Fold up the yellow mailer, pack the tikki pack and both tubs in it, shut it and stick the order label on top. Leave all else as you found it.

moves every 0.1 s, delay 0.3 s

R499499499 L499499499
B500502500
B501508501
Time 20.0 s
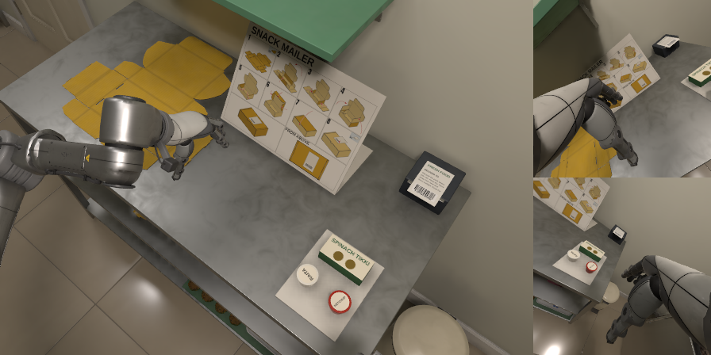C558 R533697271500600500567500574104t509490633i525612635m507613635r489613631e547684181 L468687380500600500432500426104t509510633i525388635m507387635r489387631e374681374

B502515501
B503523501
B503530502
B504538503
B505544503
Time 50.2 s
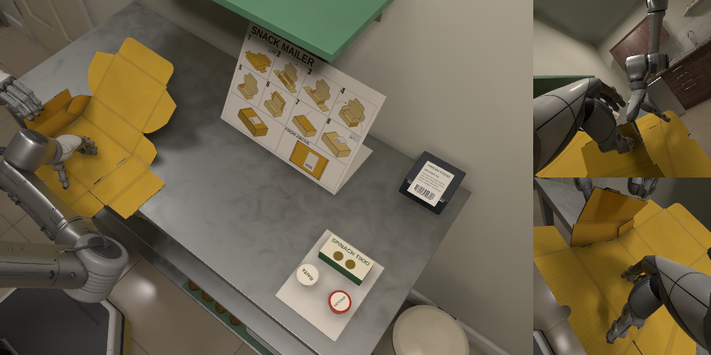C558 R369751417494599492525509596104t509490633i525611635m507614635r489613631e419700325 L346720436558573464437568538064t512490634i525409635m506409635r489409631e235648469

Rm502508500
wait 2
Rm502507500
L501501500
L501501501
Lt500500501
hold
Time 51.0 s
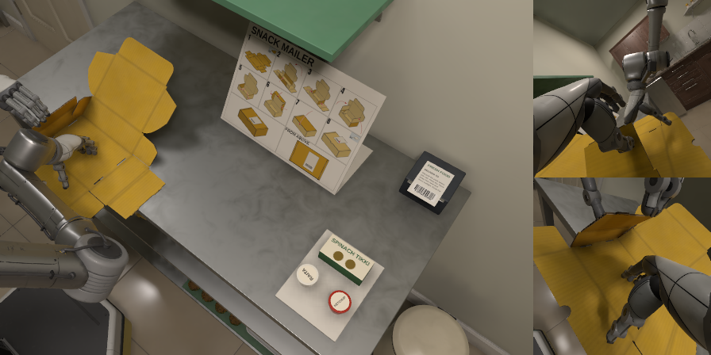C558 R369751417494600492525509596104t509490633i525611635m507613635r489613631e419700325 L351721432558573464437568538063t512488634i525409635m506409635r489409631e238652469

Rm501507500
L497499502t500501500
L480498516e492485501
Rm501506500 L462498531e484475500
L454505536t500501499e482477498
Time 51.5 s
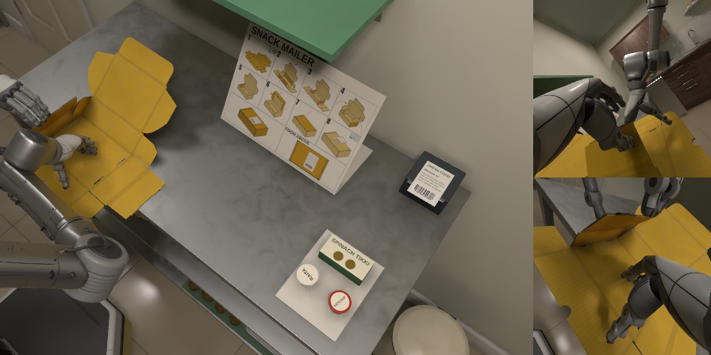C558 R369751417494600492525509596104t509490633i525611635m507613635r489613631e419700325 L351722433558573464437568538062t512488635i525409635m506409635r489409631e238652469

L452514531e485490496
L452518509e482497493
L452521486501501500500
Rm502506501 L460529476503501498500
L470539477506502495500
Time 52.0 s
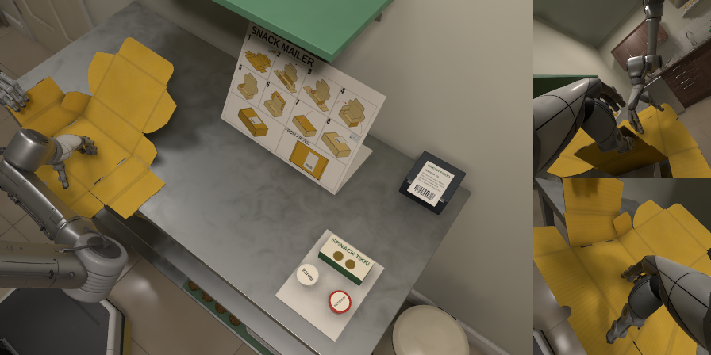C558 R369751417494599492525509596104t509490633i525611635m506613635r489613631e419700325 L330725448559573465438568538064t512489634i525409635m506409635r489409631e230643468

L483551486510503492500
L497556494513503491500e514545493
L517545486511503493500
L530525477507502496500
L523497481
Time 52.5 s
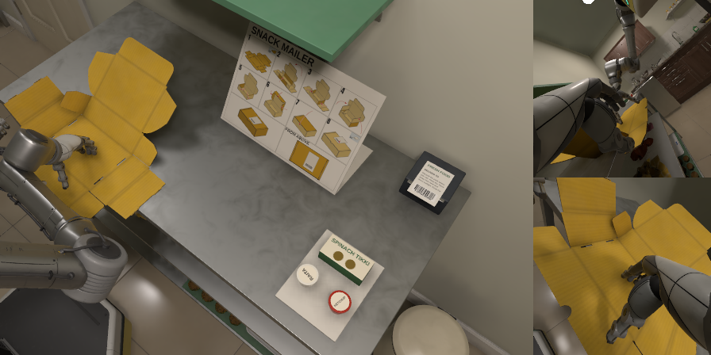C558 R369751417494600492525509596104t509490633i525611635m506614635r489613631e419700325 L314742439564571470444569546064t512489634i525409635m506409635r489409631e222653462

L510474492
Rm502506500 L508465496
L513467493
Rm502506500 L520475488t500499501
L526483483e507501503
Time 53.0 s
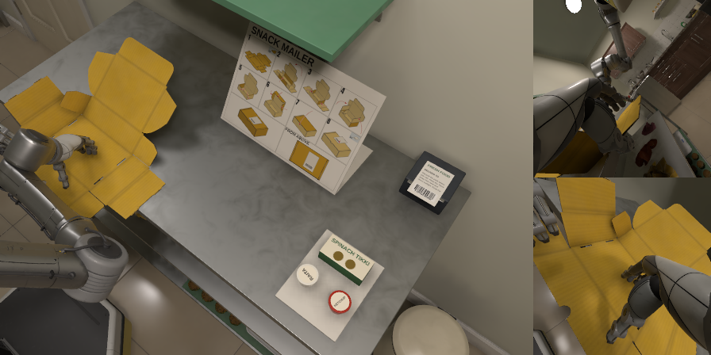C558 R369751417494600492525509596104t509490633i525611635m506613636r489613631e419699325 L323748432568569476451567555064t512490634i525409635m506409635r489409631e226663460

L528494480500500499500e513511502
L527504481
L522509485t500498500
L515510490500499502500t500499500i500502500m500502500r500502500
Rm502505499 L511508496501495510500t501496500i500505500m500505500r500505500
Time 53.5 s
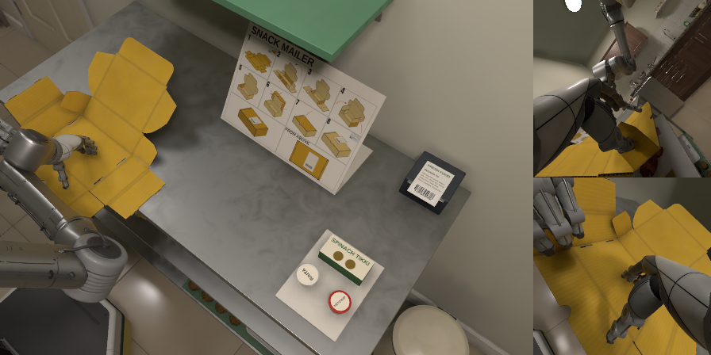C558 R369751417494600492525509596104t509490633i525611635m506613635r489613631e419699325 L335739424568569476451568555065t512490634i525409635m506409635r489409631e228661462

L510504500501491518500t501493500i500505500m500505500r500505500
L509502500501490522500t501496500i500505500m500505500r500505500
L509502500502490523500t501496500m500504500
Rm502505501 L509502501502489523500t500500499i500501500m500501500r500502500
L510502503502489523500t500493499i499503500m500502500
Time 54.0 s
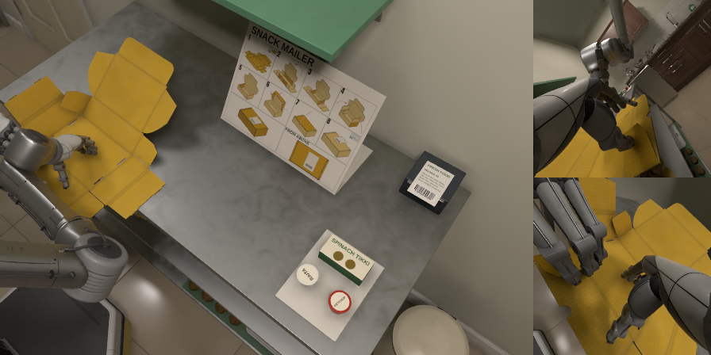C558 R369751417494599492525509596104t509490633i525611635m507613634r489613631e419700325 L342744421556581482435557551055t513485634i525414635m506414635r489414631e230667460

L515498511503488522500t501487498i499507499m500504499
R501503498497499502500t501504501i499500500m501499501r500498500 L521494521504487521500t501484498i499509499m500505499
R505485496499497502500t501507501i500496500m500493501r500495500e513488501 L523493529504487521500t499503500i500498500m500499500
R513466494502494501500t501509501i500493500m500488501r500492500 L523495532503488521500t498510502i501494501
R527467490508488500500t502510500i500491500m499488500r500490500 L517506526502490521500t498512502
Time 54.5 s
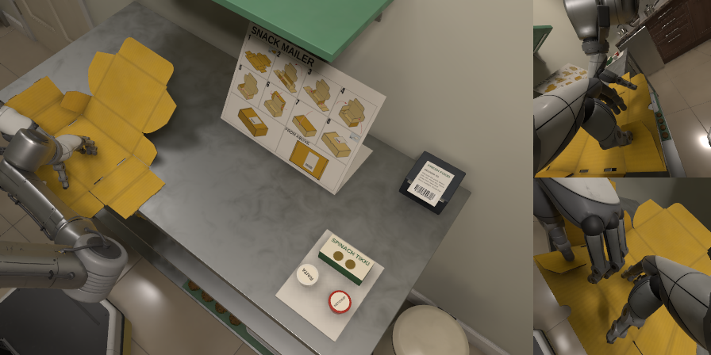C558 R369751417494599492525509596104t509490633i525611635m507614635r489613631e419700325 L347745425520598493409521536039t514475633i524421635m506419635r489416631e231679453

R539480485513482500500t502509500i500491500m500489500r500490500 L509517516501492520500t499504500
R546488483516480500500t501509500i500490500m500490500r500490500 L504520506500495513500
R548491484517480500500t501503500i500491500m500495500r500495500 L501517501t500499500
R547493486517479500500t501503500i500497500m500495500r500495500 L499511499501500500500t500499500
R546495488517479500500t500502500i500497500r500496500
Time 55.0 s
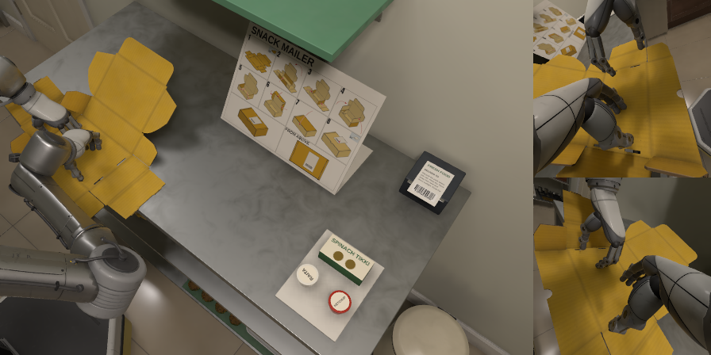C558 R380740414494600502508499600080t511504634i525600636m507600635r489601631e432689314 L354748438485599496403486519049t513483634i525417635m506417635r489416631e253678461

R543498494516480499500t500503500 Lm500496502
R538500501516480497500t500504500i500497500
R531504509516479496500t500499500i500499500 Li500497501m501495502
R525507516515480495500t500501500m500499500 Lm501494502
R522509520515480494500t500500499i500501500 Li500496501m501493502
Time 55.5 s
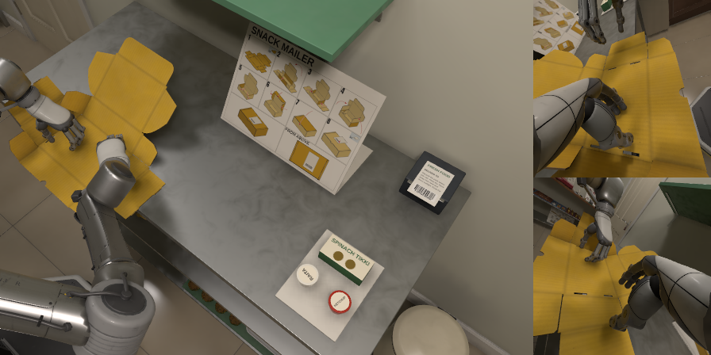C558 R406736408490594531466467588065t512510634i525591636m507592635r489592631e443670292 L355751438483598496403484517046t513481634i525419635m506420634r489416631e255679460

R520510521515480493500t500501500e501500537
R520511522514480493500e497507540 Li500495501m500492502
R517513522513481494500e493511544 L497507500i499495501m500492503
R510518522509487496500e488517541 Lm500491503
R502520520505493498500 Li499494501
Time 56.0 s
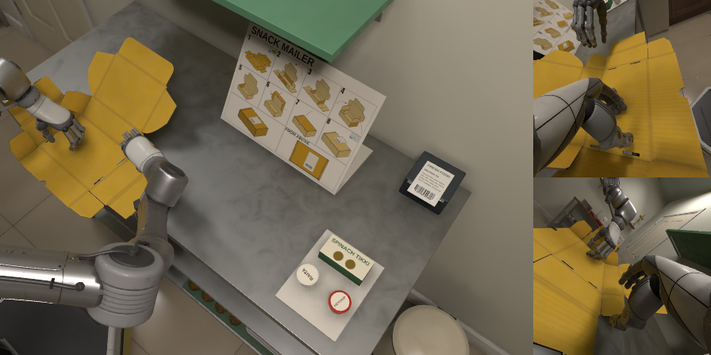C558 R418740417484585551436452560064t512511634i525591636m507591636r489592631e447663305 L355751438483599496403484517046t513481634i525419635m507420634r489416631e255679460

R498514512 Lm501490503
R498505504
Li500494501m501489503
Li500494501
R498499501 Li500494501m501489503
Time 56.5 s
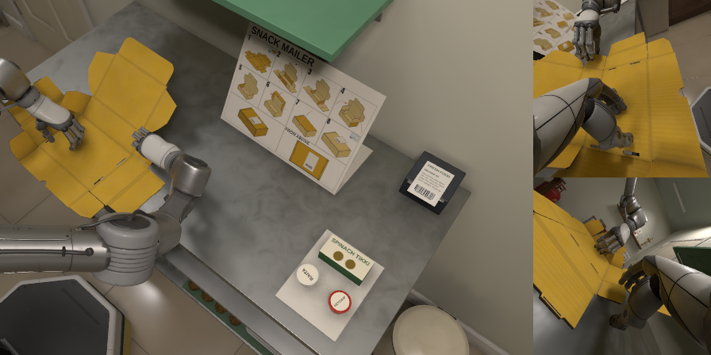C558 R422748428477577559422449537064t512511634i525591636m507591636r489592631e442671323 L355751438483599496403484517046t513481634i525419635m506419634r489416631e255679460

R489500509 Lm500488503
R479498515
R477489506 Li500493501m500487503
R479480493501500500500
R477477489502499502500
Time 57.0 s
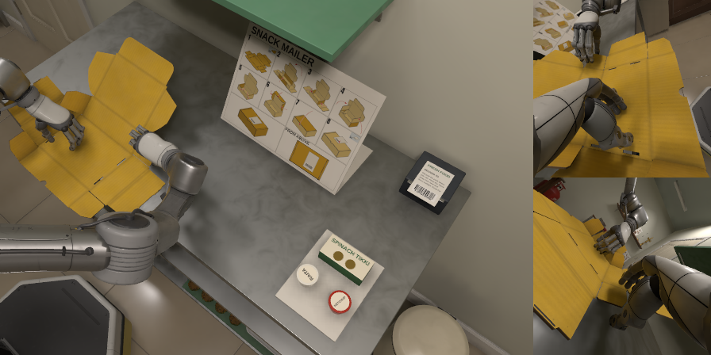C558 R420748429478578559423449538064t512511634i525591636m507591636r489592631e442671324 L355751438483599497403484517047t513481634i525418636m507419635r489416631e254679460

R473479493502499503500 Lm500486503
R470484501502499503500
R470489508502498503500t500502500
R471497515502498503500 Lm501486503
R475504520502498503500t501503500 Li500493500
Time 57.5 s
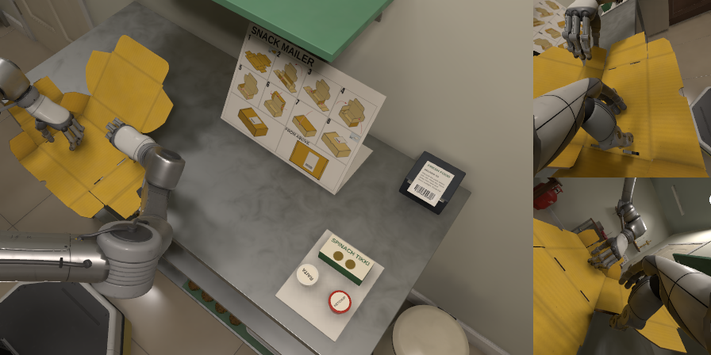C558 R406738428476576560423447536066t512509634i525591636m507591636r489592631e444669318 L355751438483599497403484517047t513481634i525417636m506418635r489416631e254679460

R482508517502499502500 Lm501485503
R489508512502500502500
R495505506501500501500 Lm500485503
R501501500
R517494485499501498500 Lm500484503
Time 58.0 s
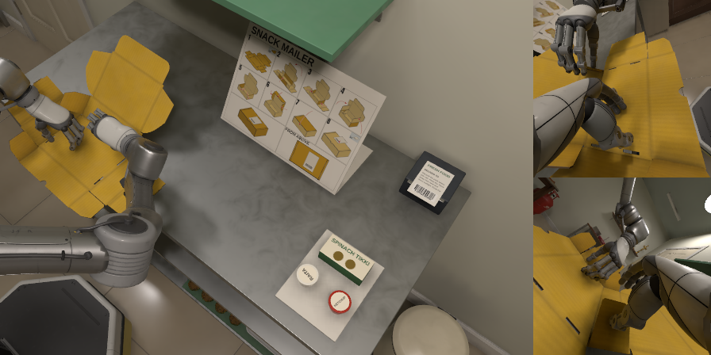C558 R393739436471573562425443532064t512511634i525591636m507591636r489592631e440675324 L355751439484599497403484517048t513481634i525417635m507418635r489416631e254679460

R533489470497502497500t500501499
R538485460498501498500t500500499e521470467 Li500495500
R535485456499500499500t500498500
R530485453498501501500
R523488450497501504500 Li501495501m500483504
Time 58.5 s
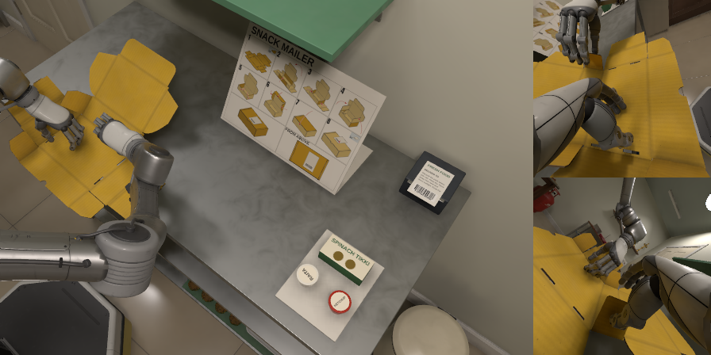C558 R402736429474575561424445535062t512513634i525591636m507591636r489592631e443672319 L355751439484599497403484517048t513481634i525416635m507418635r489416631e254679460

R513497447495503510500
R505508444492504516500
R502514444490505518500 Li501496501
R501518446490505517500 Lm499483503
R499530458493504514500
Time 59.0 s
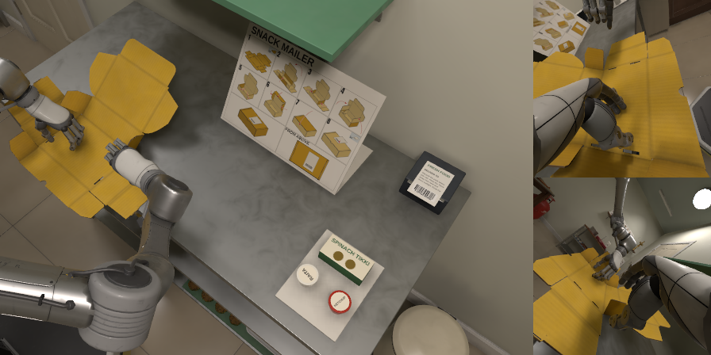C558 R413731405471576559429442540064t512511634i525591636m507591636r489592631e448659296 L355751439483599497403484517048t513481634i525416635m507418635r489416631e254679460

R497541475495503510500 Lm499482503
R490545498497501505500 Li501496500
R483541515e490533525
R481525521
R484504520
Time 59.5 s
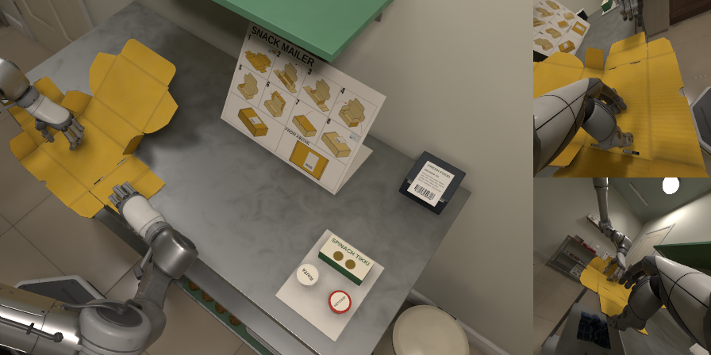C558 R413744380455573551450432554064t512511634i525591636m507591636r489592631e444664284 L355751438484599497403484517048t513481634i525417636m506417635r489416631e254679460

R487479513 Lm500482504
R489458509
R489449508
R485450511 Lm500481504
R479455517
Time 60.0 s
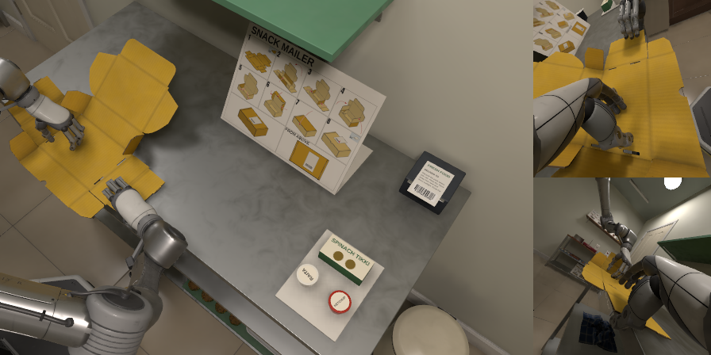C558 R405752389454573550451432554064t512510634i525591636m507591636r489592631e442672291 L355751439484599497403484517048t513481634i525417635m506418635r489416631e254679460

R473460522t500502500 Li501497500
R468467526
R464475529
R461486532t501503500
R461494532 Lm500480504
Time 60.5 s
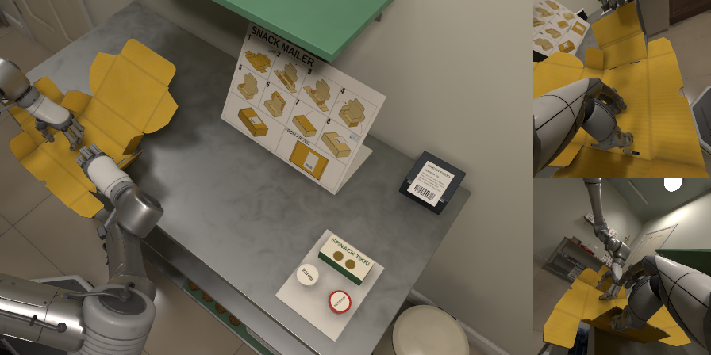C558 R394726397455574550450433555066t512509634i525591636m507591636r489592631e446662288 L355751439483599497403484517048t513481634i525416635m506418635r489416631e254679460

R466501527t500503501 Li500499501
R475504520
R486504510t500503500
Li499499500
R500500500 Li499500500
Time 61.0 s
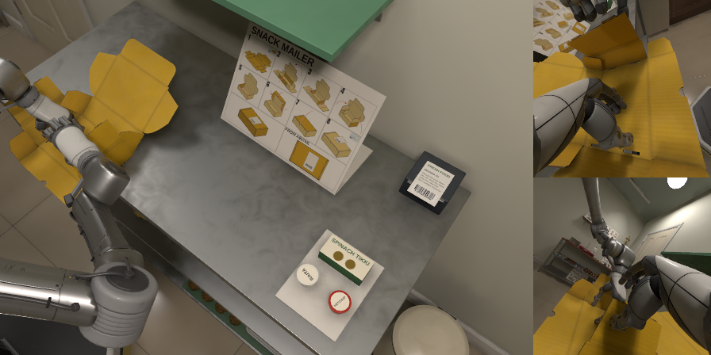C558 R374721413454574550450432554064t512511634i525591636m507591636r489592631e444672300 L355751439484599497403484517048t513481634i525416636m506417635r489416631e255679460

Rt500501500
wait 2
R500500501 Lm500479503
R500500502t500500499 Li499501499
Lm501479503
hold
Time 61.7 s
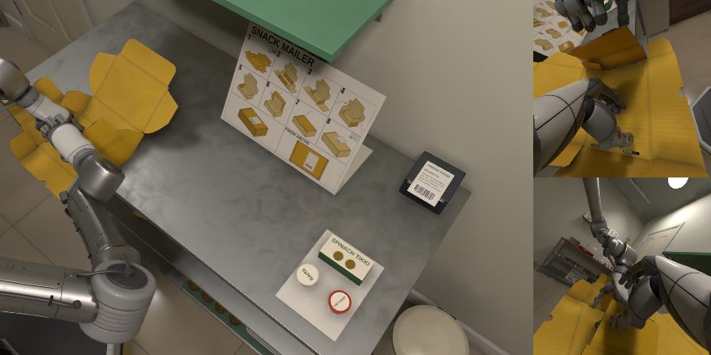C558 R372722415455573550450432554063t512512634i525591636m507591636r489592631e442675302 L355751438484599497403484517048t513481634i525416636m506417635r489416631e254679460

Li501500500
Rt500500501
R510499491
R530498475
R543502463e514466471
R546510460
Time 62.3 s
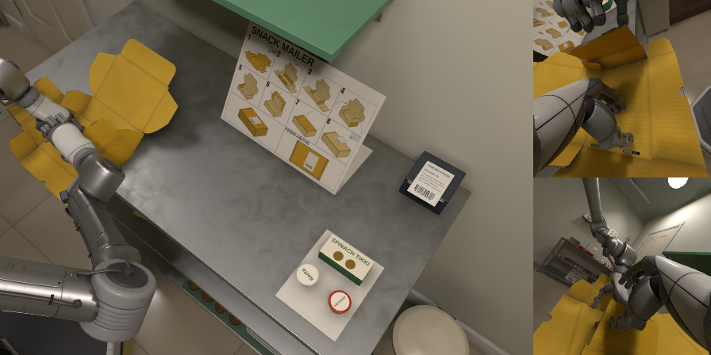C558 R372722415455573550451432554064t512511633i525591636m507591636r489592631e442675303 L355751439484599497403484517048t513481634i525417635m507417635r489416631e254679460

R532516457 Lm499479503
R506519452
R488525452501499499500
R482534459504499496500 Lm500478504
R486545473508498493500
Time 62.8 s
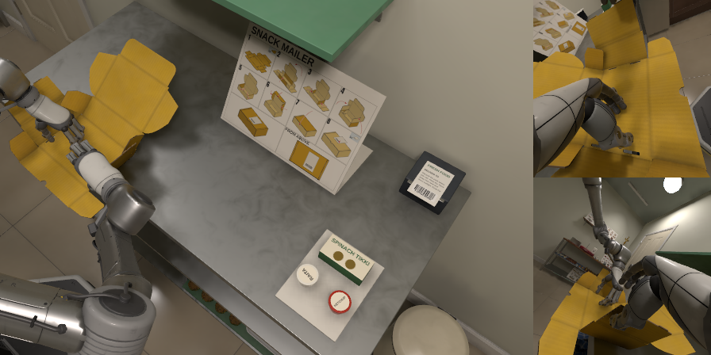C558 R391726394455573551451432554064t512511634i525591636m507591636r489592631e446662287 L355751439483599497403484517048t513481634i525417635m507418635r489416631e254679460

R494556488511496490500
R491553505510496490500
R476537521507498493500
R473512523504499496500 Lm500479504
R484486513
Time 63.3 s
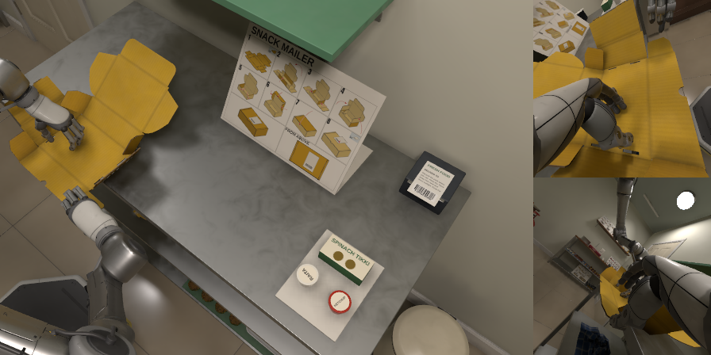C558 R385749380461571559441432542064t512511634i525591636m507591636r489592631e438674276 L355751438483599497403484517048t513481634i525417635m506417635r489416631e254679460

R495472506e509486498
R496469506
R491472511
R485477516
R481485519
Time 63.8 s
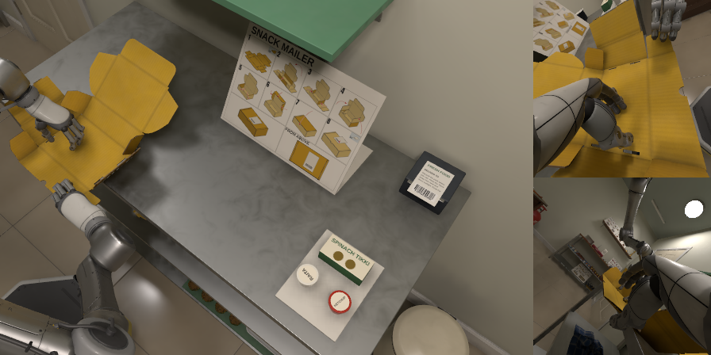C558 R377747388464569562437433538064t512511634i525591636m507591636r489592631e434682281 L355751438483599497403484517048t513481634i525417635m506417635r489416631e255679460

R478493521
R477501521
R479510520
R483514516
R489514511
